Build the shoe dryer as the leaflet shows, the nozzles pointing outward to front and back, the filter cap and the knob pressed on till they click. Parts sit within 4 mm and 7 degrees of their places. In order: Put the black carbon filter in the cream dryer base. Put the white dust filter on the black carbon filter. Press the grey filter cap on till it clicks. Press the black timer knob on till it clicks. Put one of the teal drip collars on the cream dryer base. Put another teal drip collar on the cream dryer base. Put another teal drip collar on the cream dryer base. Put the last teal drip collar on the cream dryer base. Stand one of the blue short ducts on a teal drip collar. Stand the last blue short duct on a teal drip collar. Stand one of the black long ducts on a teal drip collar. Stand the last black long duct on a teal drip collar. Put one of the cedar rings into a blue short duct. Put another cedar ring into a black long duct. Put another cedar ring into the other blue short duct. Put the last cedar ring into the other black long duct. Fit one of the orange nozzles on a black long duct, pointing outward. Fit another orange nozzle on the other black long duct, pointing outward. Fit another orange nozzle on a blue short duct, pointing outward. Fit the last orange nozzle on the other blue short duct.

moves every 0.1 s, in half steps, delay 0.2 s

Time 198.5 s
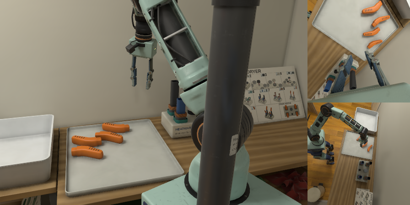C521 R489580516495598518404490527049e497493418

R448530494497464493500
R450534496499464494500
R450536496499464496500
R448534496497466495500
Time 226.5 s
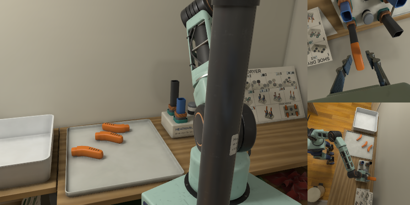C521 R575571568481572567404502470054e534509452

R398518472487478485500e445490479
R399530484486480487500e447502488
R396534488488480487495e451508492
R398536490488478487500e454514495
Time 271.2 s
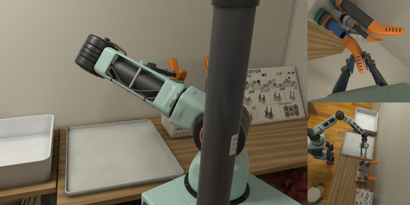C521 R529580535589524538481442580031e465535424

R504522501501500496500
R500514500
hold
hold
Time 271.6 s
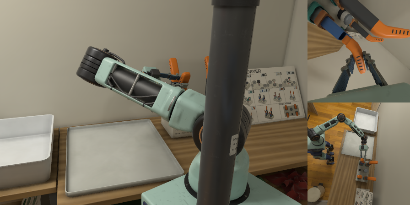C521 R534583537591515538476443579031e464543427

hold
hold
R500506500502502502500
R498510500
R500512500
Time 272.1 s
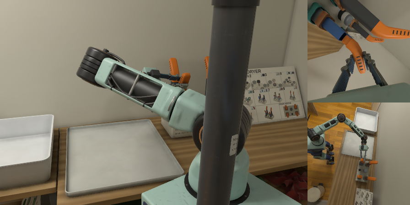C521 R534584537591516538477443579031e464543427

R500514500
R500520500
R500522500
R500524498
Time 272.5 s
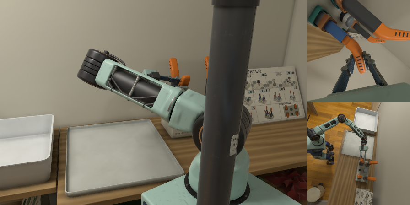C521 R534587537591516538478442578031e465545428

R500522500
R500514500
hold
hold
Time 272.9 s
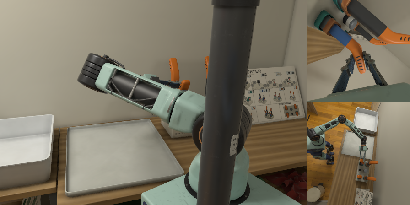C521 R534592537591516538477442578031e464548429

hold
R500504500500500502520
hold
hold
hold
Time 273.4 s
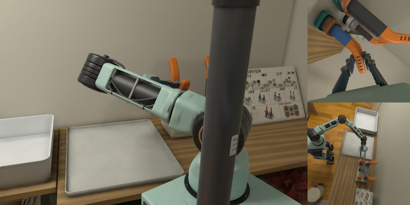C521 R534592537591517538478442578035e464548429

hold
hold
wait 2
R479496492
R455492481
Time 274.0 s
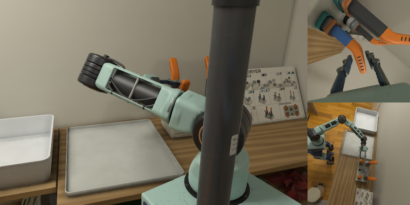C521 R534592537591517538478442578051e464548429

R431484470498502498500
R421474466498504498540
R423460466495506495540e489494475
R437450469493508493540
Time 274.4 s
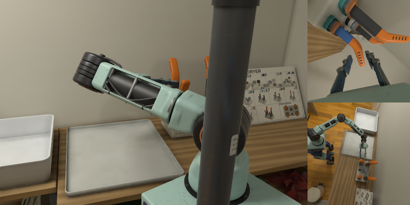C521 R523590532591516537478443579051e462546425

R456454477493508495540
R473462484495506495540
R489478492496504497540
R496492497500502498533
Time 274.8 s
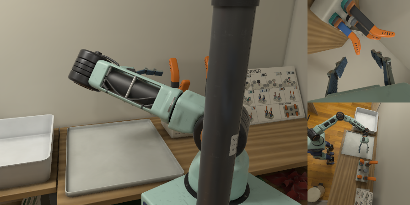C521 R510580527594514532480447582098e461544421

hold
hold
hold
hold
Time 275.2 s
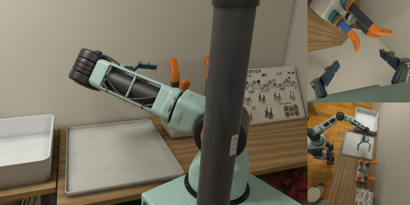C521 R509578526594513531480447583138e461544421

hold
hold
hold
hold
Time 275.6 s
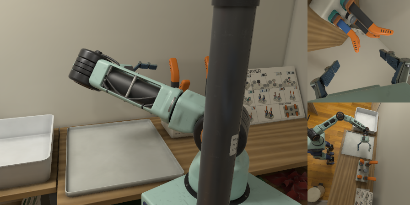C521 R509578526594513531480447583138e461544421

hold
hold
hold
hold
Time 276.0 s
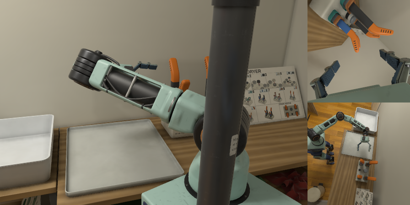C521 R509578526594513531480447583138e461544422

done
